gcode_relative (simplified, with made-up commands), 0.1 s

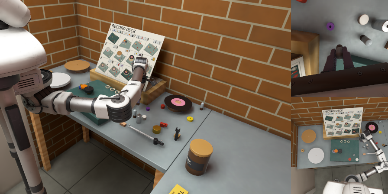R 730 -92 69, 0 0 -100, -81 -58 0, 17. Base. Camera 30 -835 719, 61 60 -52, 73 -68 8

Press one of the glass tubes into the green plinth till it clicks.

G91 G1 X-3.8 Y18.0 Z10.4 A0.0 B0.0 C0.0 S0.0
